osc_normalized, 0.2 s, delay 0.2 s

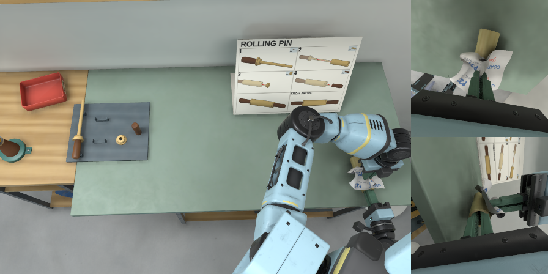R 457 72 42, 71 68 -19, 9 18 98, 7. L 483 98 68, -13 -14 -98, 69 -73 1, 4. Base. Camera -76 362 1097, 29 23 -93, 63 -78 0

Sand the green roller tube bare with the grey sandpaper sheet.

[-0.002, 0.008, -0.002, -0.039, -0.036, 0.016, 0.60, -0.129, -0.115, 0.031, 0.000, 0.000, 0.000, 0.89, 0.000, 0.000, 0.000]
